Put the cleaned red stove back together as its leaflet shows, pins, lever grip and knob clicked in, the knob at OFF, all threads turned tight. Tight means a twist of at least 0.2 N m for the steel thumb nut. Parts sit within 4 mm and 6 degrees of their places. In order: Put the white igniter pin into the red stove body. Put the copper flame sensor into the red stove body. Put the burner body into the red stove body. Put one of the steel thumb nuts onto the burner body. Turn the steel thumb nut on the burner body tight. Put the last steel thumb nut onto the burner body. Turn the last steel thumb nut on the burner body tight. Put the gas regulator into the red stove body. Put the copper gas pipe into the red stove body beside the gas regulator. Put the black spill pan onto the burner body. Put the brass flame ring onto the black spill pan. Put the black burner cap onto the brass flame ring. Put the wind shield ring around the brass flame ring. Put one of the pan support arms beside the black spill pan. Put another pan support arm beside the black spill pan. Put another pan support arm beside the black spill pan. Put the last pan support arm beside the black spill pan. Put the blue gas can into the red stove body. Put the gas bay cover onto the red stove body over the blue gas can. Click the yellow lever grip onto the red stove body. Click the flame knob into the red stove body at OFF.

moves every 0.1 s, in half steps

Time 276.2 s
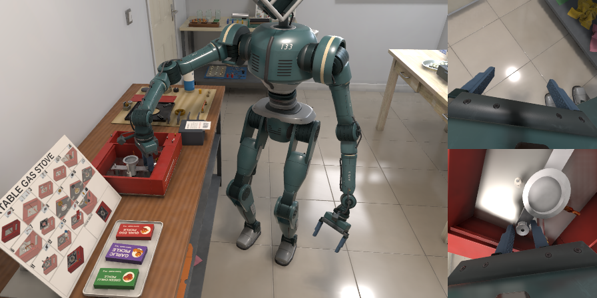C532 R427692523500600500444500583034e443621595 L610789516458584467439501579110e630675565

hold
hold
hold
R500500498500524500500e500494498
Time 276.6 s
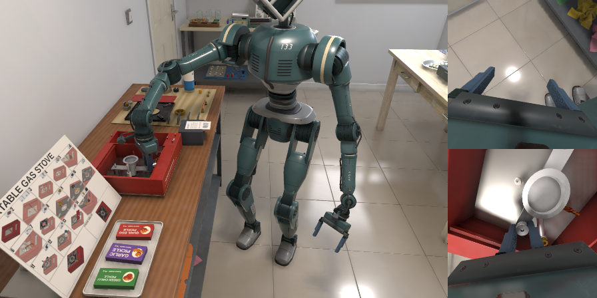C532 R427692523500600500444500583024e443621595 L610789516458584467439501579110e630675565

R500500498500566500500
R500500498498596500500
R500500498498608500500
R500500498498610500500e500500502
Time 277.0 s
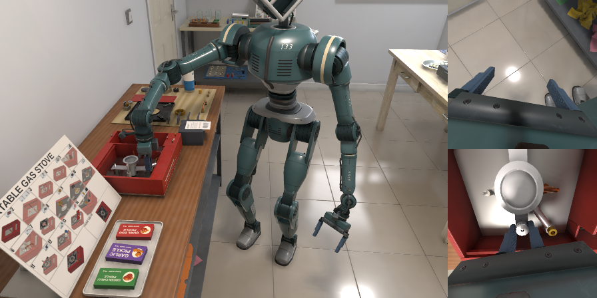C532 R427692523500600500500500600024e443621595 L610789516458584467439501579110e630675565

R500500498498610500500
R500500498498608500500
R500500498498608501500
R500500500498608501500e497500503
